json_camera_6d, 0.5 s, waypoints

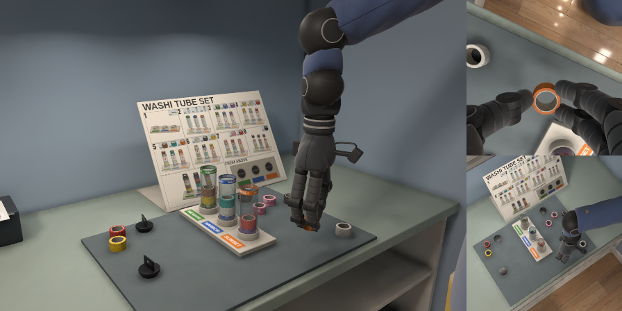R 162 123 817, -1 96 29, -53 24 -81, 23, tips 0 -24 176, 15 21 178, -15 23 178. Base. Camera 442, 1 -96 -29
{"arm": {"position": [0.162, 0.123, 0.817], "rotation": [0.846, 0.166, -0.506, -0.533, 0.243, -0.811], "gripper": 0.023, "thumb": [0.000, -0.024, 0.176], "index": [0.015, 0.021, 0.178], "middle": [-0.015, 0.023, 0.178]}, "base": [0.000, 0.000, 0.000]}

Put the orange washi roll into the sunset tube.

{"arm": {"position": [0.095, 0.040, 0.812], "rotation": [0.835, 0.170, -0.524, -0.551, 0.242, -0.799], "gripper": 0.008, "thumb": [0.000, -0.015, 0.173], "index": [0.015, 0.014, 0.176], "middle": [-0.015, 0.015, 0.176]}, "base": [0.000, 0.000, 0.000]}
